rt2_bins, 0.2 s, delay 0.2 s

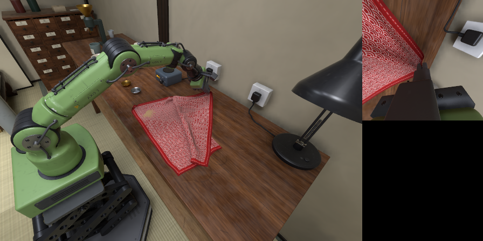R 684 -53 852, 61 -4 -79, 71 48 52, 2. Camera 132 -516 1295, 47 56 -68, 78 -62 3

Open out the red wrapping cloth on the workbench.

0 139 160 126 117 119 153 255
